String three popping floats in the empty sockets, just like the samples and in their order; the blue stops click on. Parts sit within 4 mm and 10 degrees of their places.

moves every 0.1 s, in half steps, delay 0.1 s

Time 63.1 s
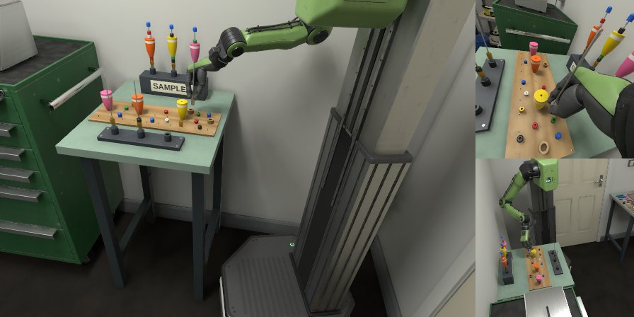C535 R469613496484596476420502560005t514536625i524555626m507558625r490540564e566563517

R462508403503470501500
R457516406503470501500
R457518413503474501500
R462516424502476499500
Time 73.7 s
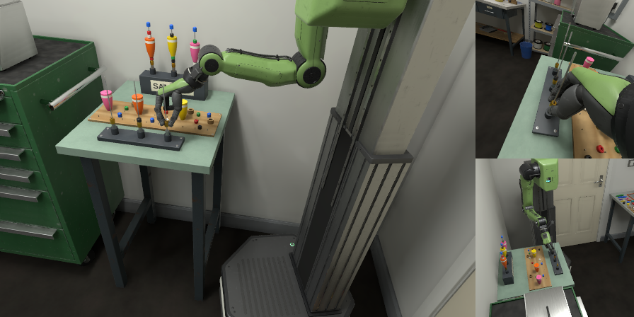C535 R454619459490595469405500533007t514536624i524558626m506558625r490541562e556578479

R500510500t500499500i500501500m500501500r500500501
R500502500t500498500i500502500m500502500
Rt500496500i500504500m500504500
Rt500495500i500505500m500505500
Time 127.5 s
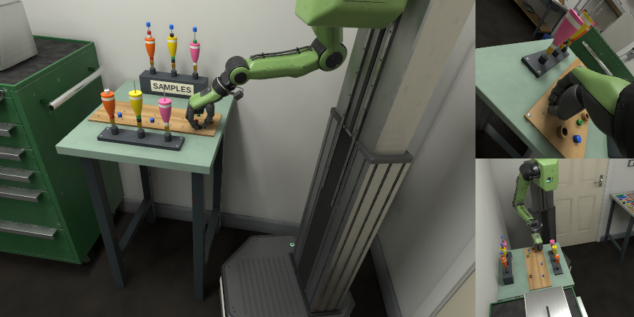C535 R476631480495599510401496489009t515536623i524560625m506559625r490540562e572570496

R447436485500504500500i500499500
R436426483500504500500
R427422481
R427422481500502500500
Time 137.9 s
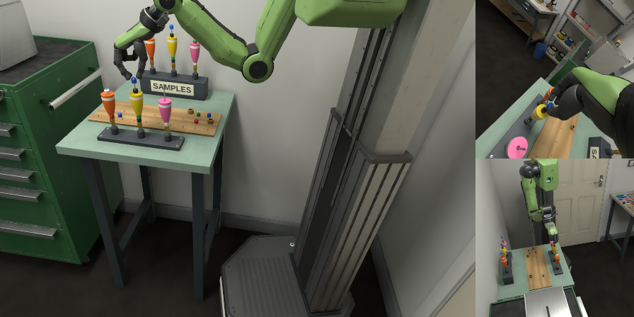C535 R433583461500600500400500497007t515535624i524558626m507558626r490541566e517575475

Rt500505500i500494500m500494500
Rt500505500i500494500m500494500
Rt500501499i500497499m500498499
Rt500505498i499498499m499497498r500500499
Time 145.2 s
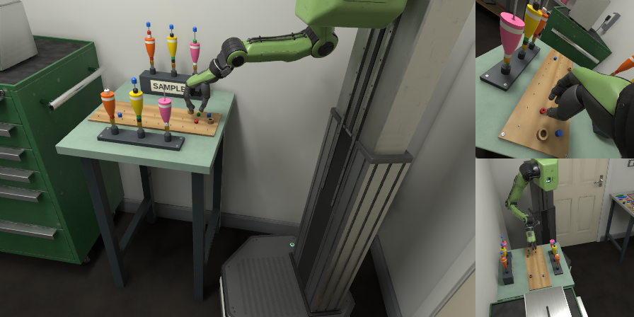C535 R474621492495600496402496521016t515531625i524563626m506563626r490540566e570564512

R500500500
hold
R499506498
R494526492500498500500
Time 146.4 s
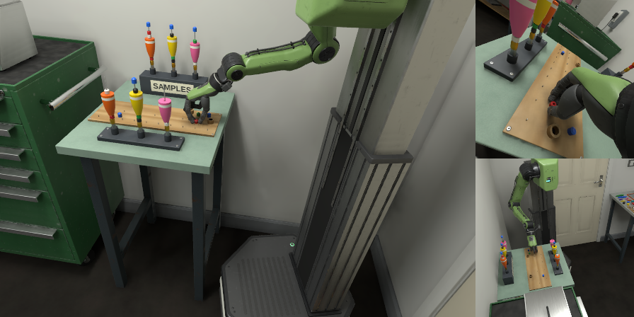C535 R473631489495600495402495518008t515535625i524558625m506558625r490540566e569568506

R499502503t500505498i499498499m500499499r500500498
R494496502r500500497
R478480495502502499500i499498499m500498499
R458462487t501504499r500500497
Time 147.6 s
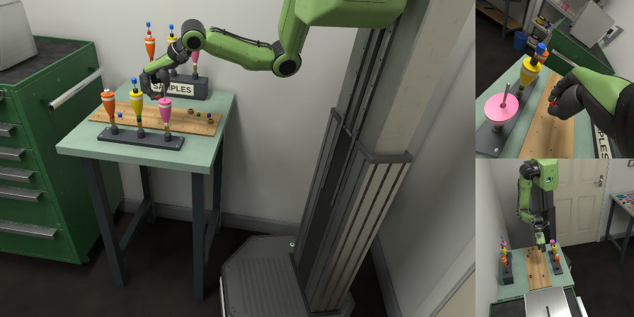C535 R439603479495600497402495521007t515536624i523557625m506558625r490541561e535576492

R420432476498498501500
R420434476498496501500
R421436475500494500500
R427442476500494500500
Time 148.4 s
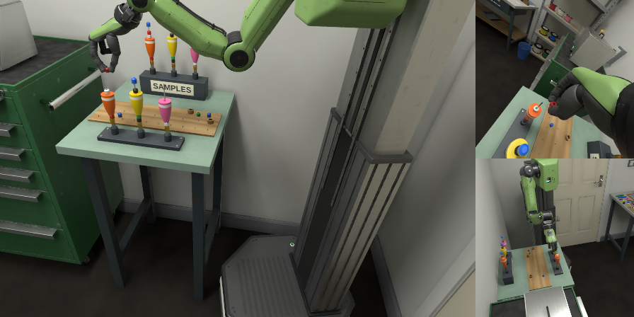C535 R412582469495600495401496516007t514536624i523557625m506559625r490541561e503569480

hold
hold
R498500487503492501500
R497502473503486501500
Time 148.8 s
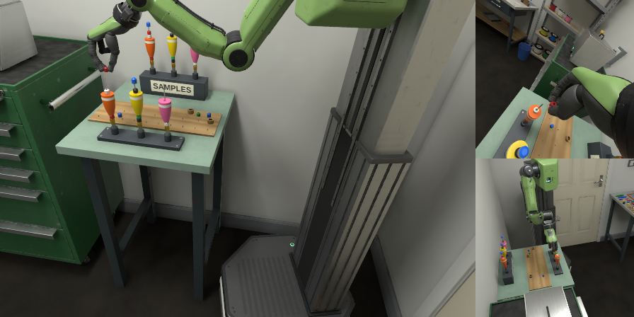C535 R412582469495600495401495515007t514536624i523557625m506559625r490541561e503569480

R497504473502488499500
R499508484502494499500
R501512494500496500500
R502518499
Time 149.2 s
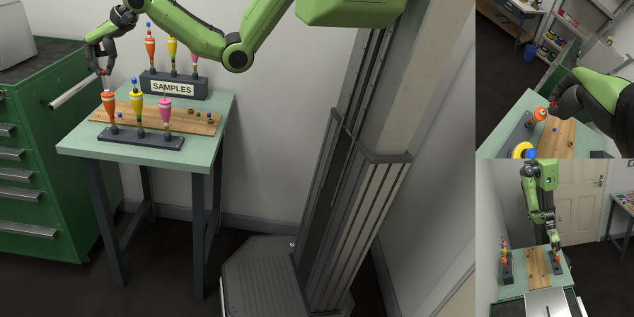C535 R412584464495600497400495507007t514536624i523557625m506559625r490541561e503569476

R500530500
R500538500
R502538499
R500530500t501503500i500498500
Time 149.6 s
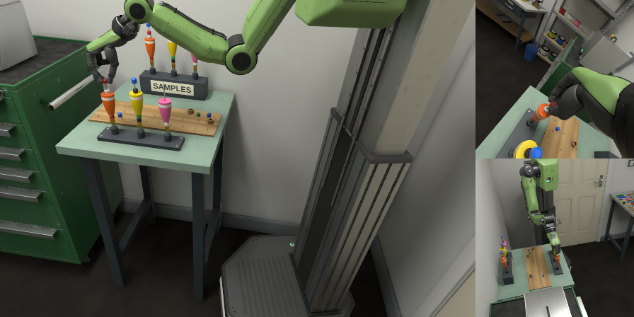C535 R412591464495600496400496507007t514536624i523557625m506559625r490541561e506570476

R500518500t500501500i500499500m500499500
R500508500t500499500i500501500m500501500
Rt500498500i500503500m500502500
Rt500497500i500504500m500504500
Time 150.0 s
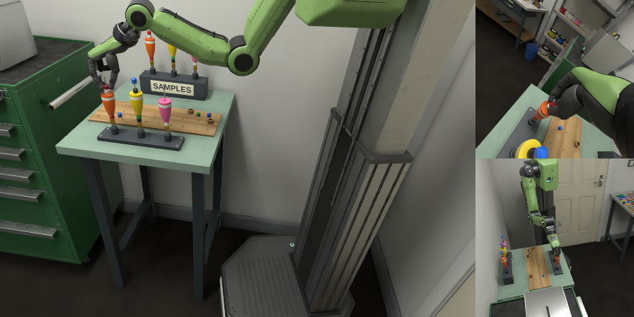C535 R412593464495600496400495507010t514534624i524558625m506560625r490541561e507571476

Rt500496500i500504500m500504500
Ri500504500r500500502
Rm500502500r500499503
R500502507r500499504
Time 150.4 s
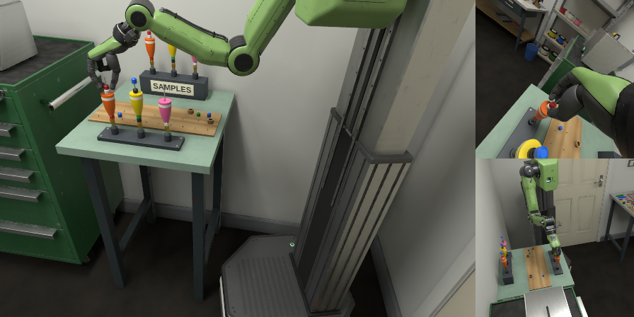C535 R412593464495600496400495507018t514530624i524563625m506563625r490541563e507571476

R497508528503506501500t501499500i500501500
R495518551502514499500t501500500i500499500m500499500r500500502
R496538563500518500500
R494556567500520500500t500501500
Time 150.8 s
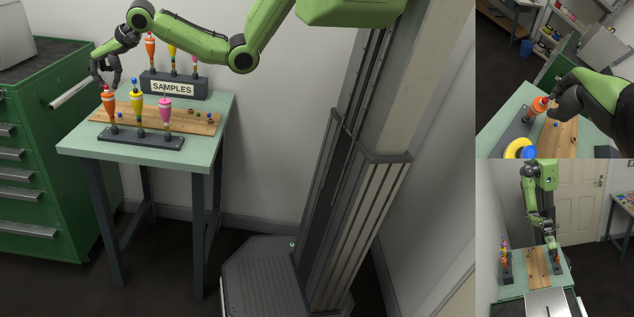C535 R411597473495600498401496515018t515530624i524563625m506563625r490540566e508571482

R495570568498520501500
R492572568498520501500
R494572567498518501500
R493566562498516501500
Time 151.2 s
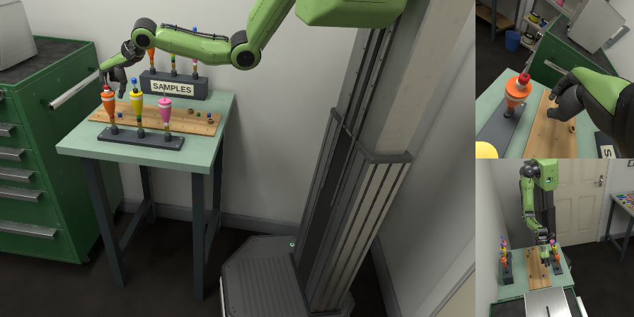C535 R409612487495600497404496529017t515531624i524563625m506563625r490540566e509570489

R496556553498514501500
R498540540498510501500
R498520523
R500504507
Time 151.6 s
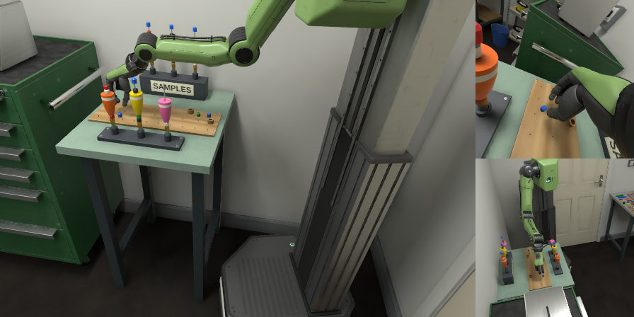C535 R408622495494600496407496536017t515531624i524563625m506563625r490540566e508569492

hold
hold
R494522494500496500500
R489546491500494500500
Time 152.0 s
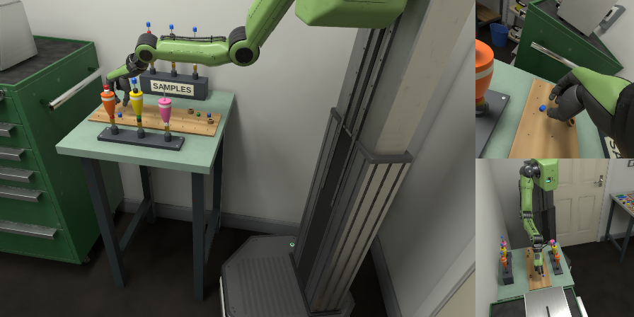C535 R408623495494600497407495535017t515531624i524563625m506563625r490540566e508569492

R492550491500494500500
R495538496500496500500t500504500i500496500m500496500
R501522497t500505500i500495500
R502508499i500495500m500495500
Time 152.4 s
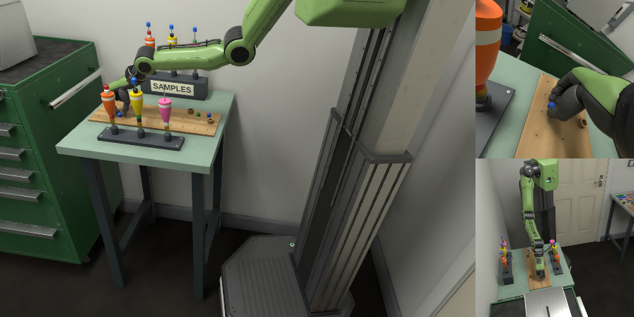C535 R407631494494600496406496532011t515533624i524560626m506560625r490540566e505568489

Rt500503499i500498499m500499499
Rt500504498i500498499m500499499r500500498
Rt500505498i500498499m500499499r500500497
R498502501t500504499
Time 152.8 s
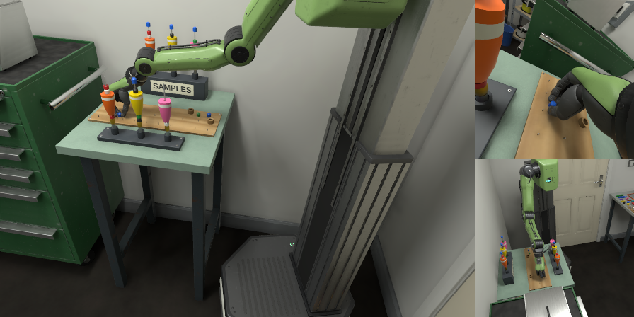C535 R407632494494600496406496533008t515536624i524558625m506559624r490541564e505568489

Ri499497500m500498500r500500497
Rr500501498
R499498498r500501498
R500478493
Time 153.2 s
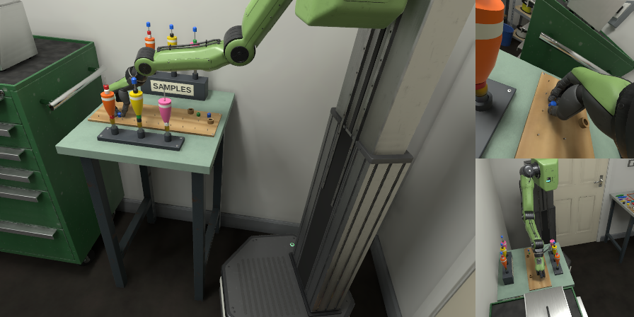C535 R407631494494600496406496533007t515535624i524558626m506558625r490541561e505568489

R500452486499500498500
R503426472499498498500
R505412461500494500500
R508408451500492500500
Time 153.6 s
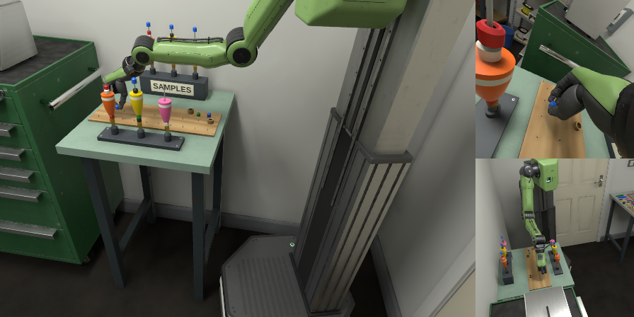C535 R407618489495600496405496531007t515535624i523558626m506558625r490541561e507569489

R510410450500490500500
R512412449500488500500
R512410449500488500500
R512412449500488500500
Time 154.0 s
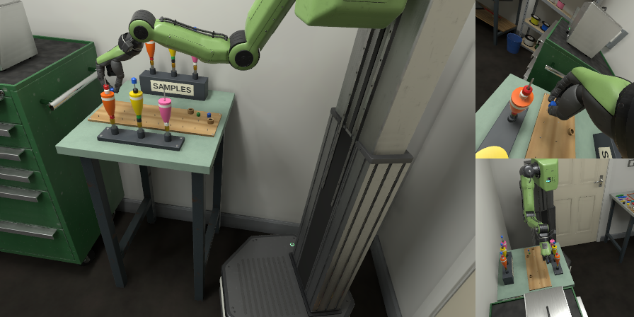C535 R410598478495600496403496524007t515535624i523558626m506558625r490541561e507570485

R510416453500488500500
R508430458500490500500
R505446468500492500500
R502470482
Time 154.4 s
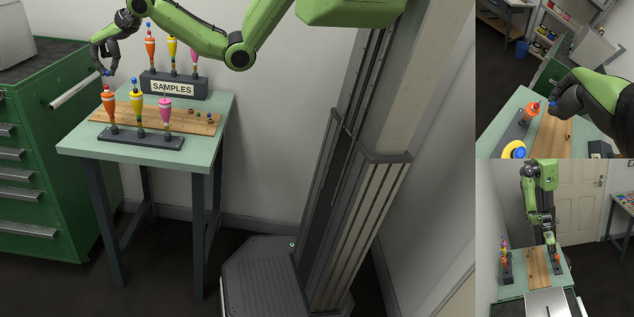C535 R412583470494600496401495516007t515535624i523558626m506558625r490541561e504569480

hold
R502500499
hold
R499500496500498500500
R497502485502492499500
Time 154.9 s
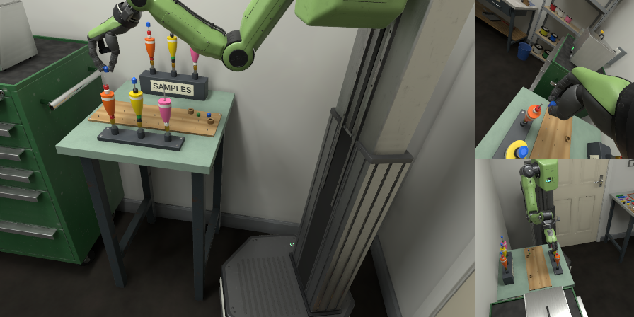C535 R412582469495600495401495515007t515535624i523558626m506558625r490541561e503569480

R497504473502488499500
R496506476502490499500
R497506485501492502500
R499510496501496502500
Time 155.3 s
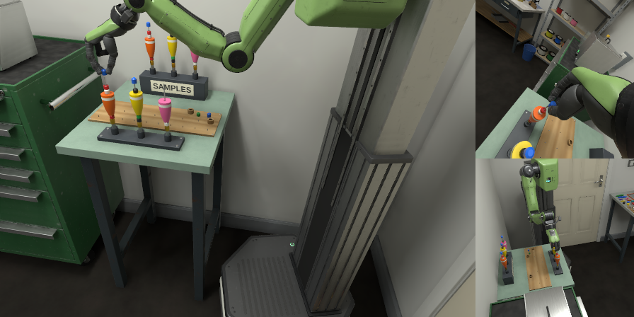C535 R412583465496600497400496508007t515535624i523558626m506558625r490541561e503569476

R502514499t501503500i500498499
R502512499t500501500i500499500m500499500
R502510499t500499500i500501500m500501500
R500506500t500498499i500503500m500503500
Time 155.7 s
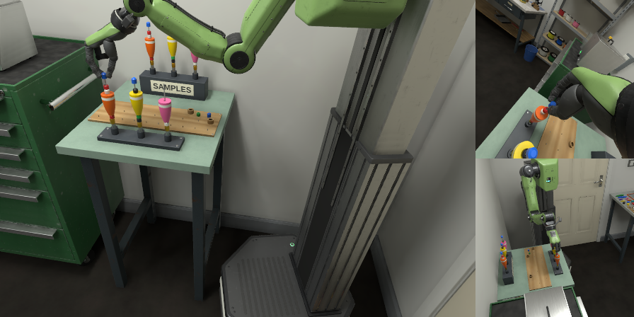C535 R412585465495600497400495507008t515535624i524558626m506558625r490541561e504569476

Rt500497500i500503500m500503500
Rt500498500
Ri500503500r500499502
Rm500501500r500499503
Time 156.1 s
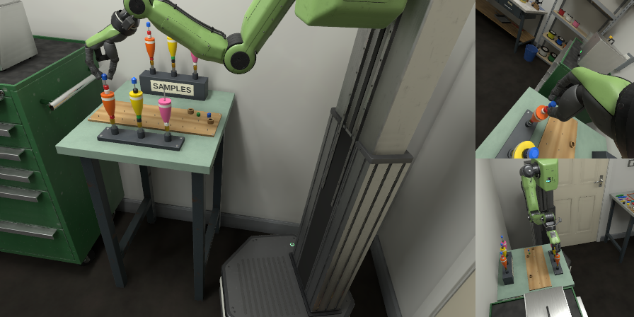C535 R412586465495600497400495507013t515532624i524561626m506561625r490541561e504569476

R499496498502498499500r500499504
R499488498504494492500t500499500r500500503
R498482497506492491500i500499499r500500502
R498486497
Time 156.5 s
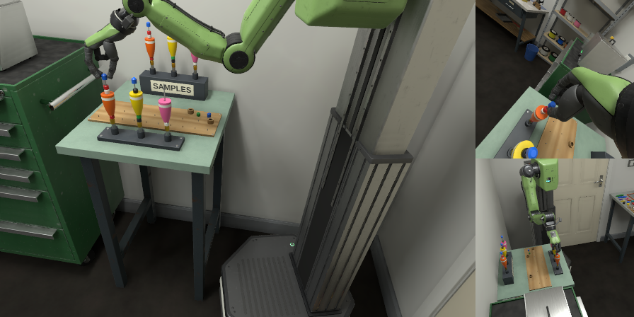C535 R412584465498600499400498505015t515532624i524563626m506562625r490540565e501568476

R502496499501498497500r500500501
hold
R500498500
R500500500500500500500t500501500m500499500
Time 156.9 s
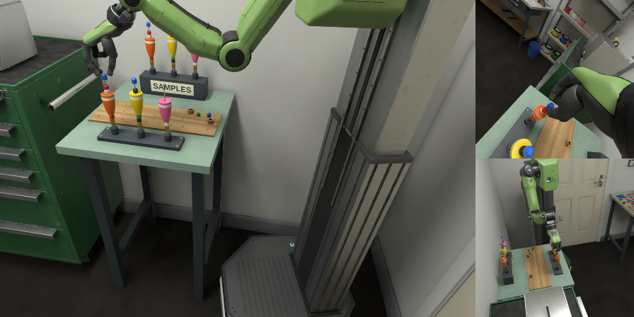C535 R412583464500600500400500503015t515531624i524562625m506562625r490540566e501568475

Rt500504500i500497500m500496500
R500500500
Rt500504500m500495500
Rt500504500i500497500m500495500
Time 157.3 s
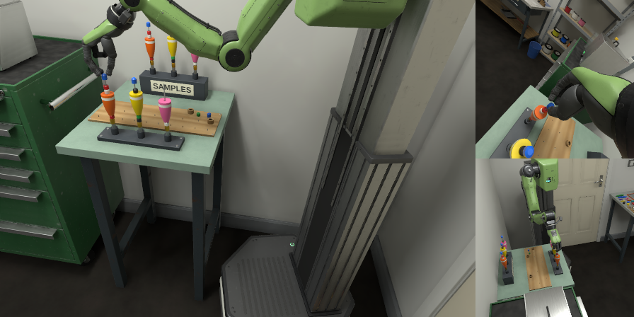C535 R412583464500600500400500503008t515535624i524559625m506558625r490540566e501568476

Rm500495500
Rt500504500i500497500m500495500
Rt500504500i500497500m500496500
Rt500499500i500497501m500500499
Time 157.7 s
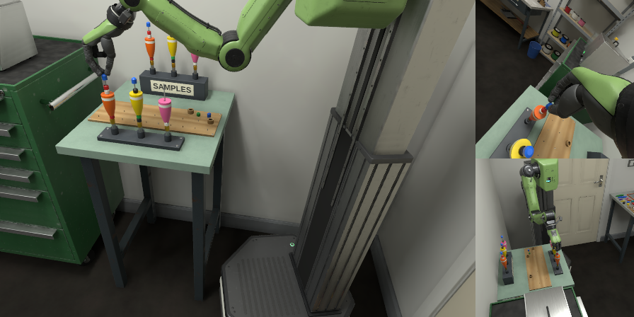C535 R412583464500600500400500503000t515539624i524556625m506552625r490540566e501568476

Ri500496501m500502500
Rt500501500i499500500m500499500
Rt501507498i499499498m500496499r500500499
Rt501506499i500501499m500496499r500500497
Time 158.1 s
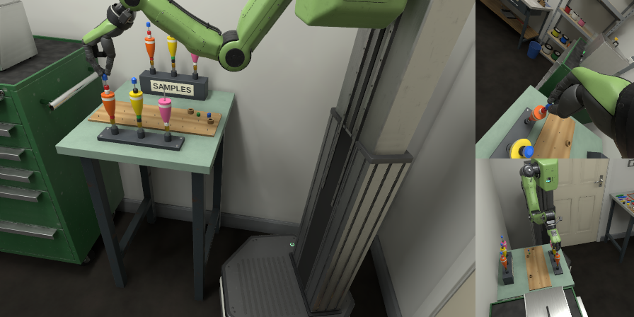C535 R412583464500600500400500503000t515539624i523554625m506552625r490540566e501568476

R500506500t500505499i500499499
R500512500t500504499i500498499m500498499r500500497
R500518500i499497499m500497499r500500497
R500526500
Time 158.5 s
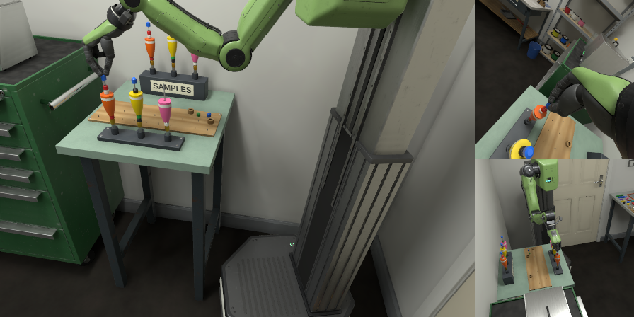C535 R412583464499600500400499503000t515541624i524555625m506550625r490541562e501568476

R500530500t500504498r500500497
R503536501i500499500r500501498
Rt501506498
R502536503i500498500
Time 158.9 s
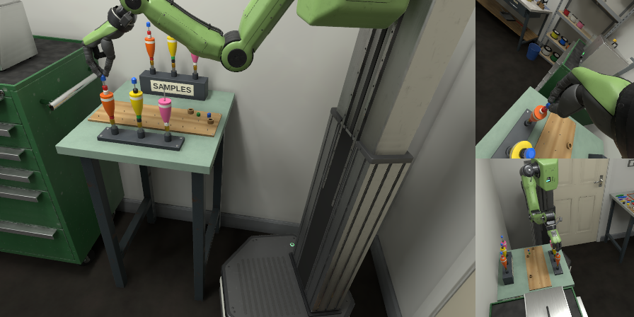C535 R412584464497600500400498503000t515541623i524554625m506549624r490541559e502568475

hold
hold
R502524503t500505499
R502514503t500502500i500499500m500499500
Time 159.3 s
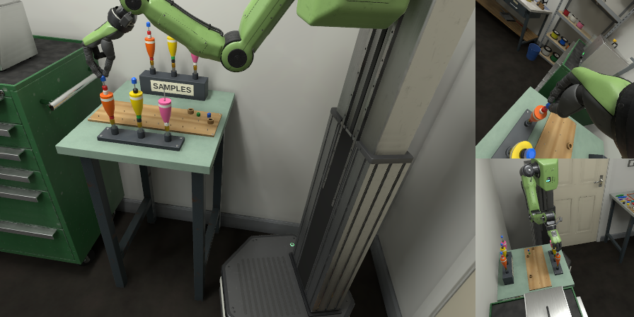C535 R412584464498600500400498503000t515541624i524554625m506549624r490541559e501568475

R501504504t500499500i500501500m500500499
R502496503t500498500i500502500m500502500
R501496502t500497500i500503500m500503500
Rt500496500i500505500m500504500
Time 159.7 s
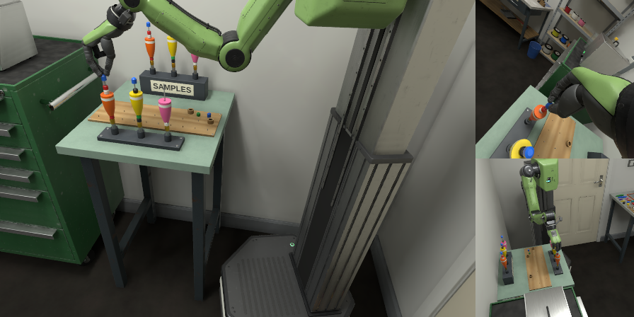C535 R412583464500600500400500503000t515539624i524556625m506551624r490541559e501568475

R500506500t500494500i500506500m500511500r500499502
R500514500i500505500r500499504
R500516500t500496501m500507501r500499505
R500514500m500503501r500500504
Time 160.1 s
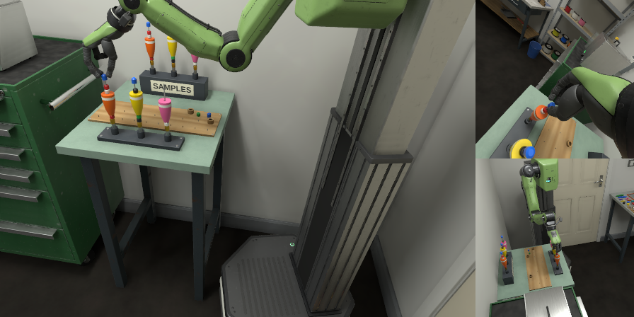C535 R412585464500600500400500503013t515533624i524562625m507561625r490540563e502568476

Rr500500503
Rt500499500
hold
Rt500506499i500496500m500495500r500500501
Rt500506500
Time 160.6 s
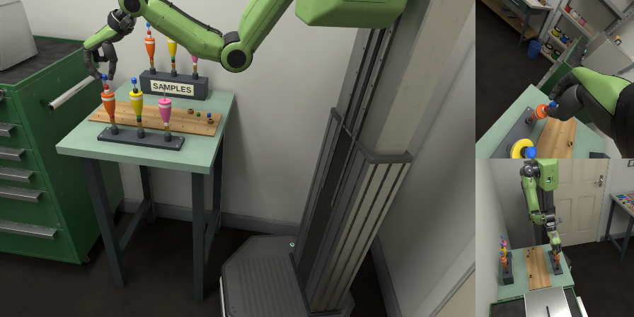C535 R412586464500600500400500503014t515532624i524562625m507561625r490540566e502568476

Ri500496500m500495500
Rt500499500i500496500m500499500
Ri499496500
Ri499495500m500500499
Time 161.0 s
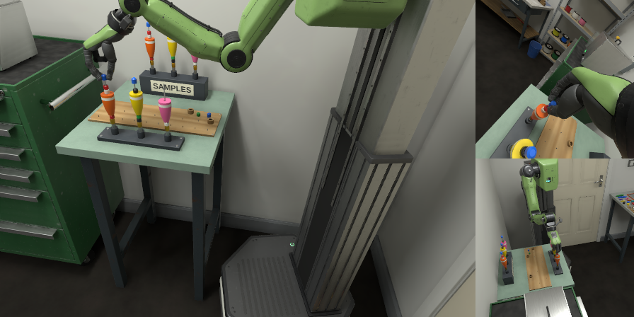C535 R412586464500600500400500503009t515534625i524557625m507558626r490540566e502568476

Rt500506499i499500500m500497499r500500499
Rt500508498r500500497
R500498500i500501499
R500496500i500498499r500500497
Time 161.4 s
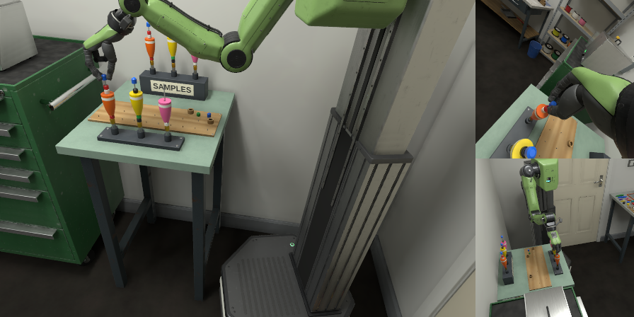C535 R412586464500600500400500503007t515536624i524558626m507558626r490540564e502568476

R500488500t500505499r500500497
R500480500t500504499m499496498r500501498
R500482500
R500490500
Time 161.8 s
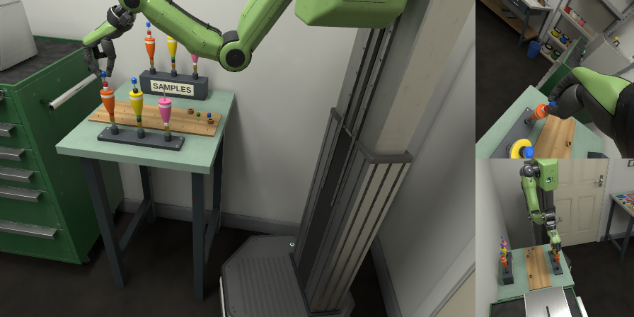C535 R412583465500600500400500503007t515536624i524558625m506558625r490541561e501568476

hold
Rt500506498r500500499
hold
R502502499r500500498
R502510499i499497499
R501514497
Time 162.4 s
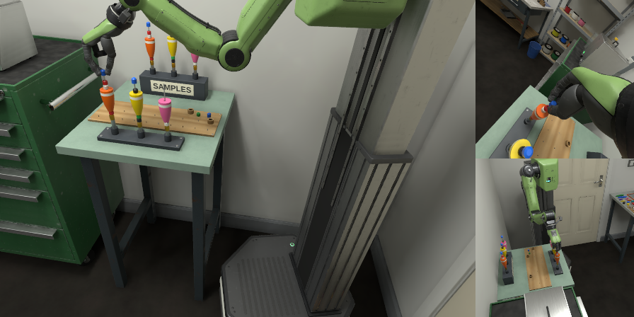C535 R412583464500600500400500503006t515536624i524558625m506557625r490541560e501568476

R499514498
R500512500t500503499i500499499m500498499
R500508500t501500500i501500500m500499500
Rt500499500i500502500m500502500
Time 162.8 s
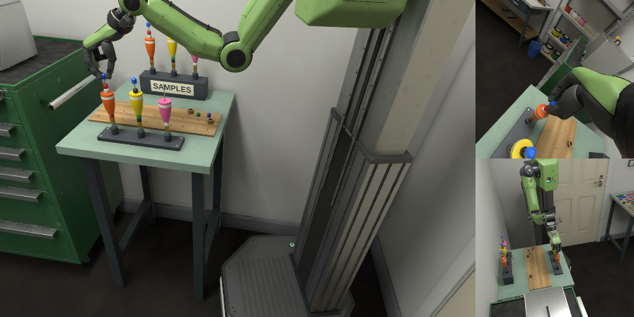C535 R412586464500600500400500503007t515535624i524558625m506557625r490541559e502568476

R500500500t500497500i500503500m500503500
Rt500496500i500504500m500504500
Rt500496500i500504500m500504500
Ri500503500m500503500r500499503
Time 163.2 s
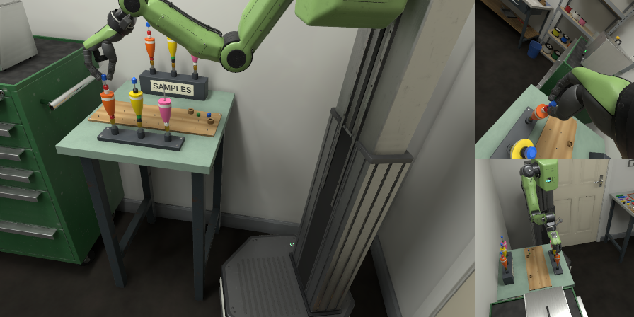C535 R412586464500600500400500503014t515532624i524561625m506561625r490541559e502568476

Rr500499505
R501490502r500499505
R503474505499502503500r500500504
R512466514501506504500
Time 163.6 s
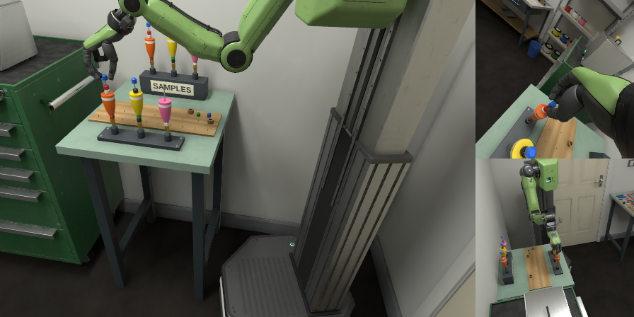C535 R412585465500600500400500503018t515530624i524563625m506563625r490540564e502568476

R526472521502506503500t500501500m500499500
R540488528504506502500t500503500
R554506534504508502500t500506499i499498500m500498499r500500498
R566526538506508501500t500502500i500499500m500499500r500500501
